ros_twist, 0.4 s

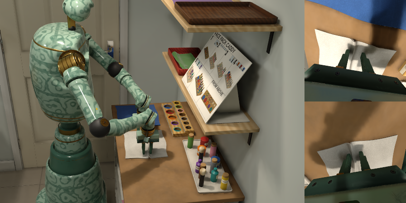R 407 -306 796, 0 2 -100, -100 1 0, 25. L 407 -137 796, 1 1 -100, 100 -1 1, 34. Base. Camera 154 -1751 1896, 16 86 -48, 99 -16 4

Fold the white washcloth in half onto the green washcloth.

right_twist: {linear: {x: 0.000, y: 0.000, z: 0.000}, angular: {x: 0.00, y: 0.00, z: 0.00}}
right_gripper: {position: 0.021}
left_twist: {linear: {x: 0.000, y: -0.002, z: 0.001}, angular: {x: 0.00, y: 0.00, z: 0.00}}
left_gripper: {position: 0.020}
cmd_vel: {linear: {x: 0.000, y: 0.000}, angular: {z: 0.000}}
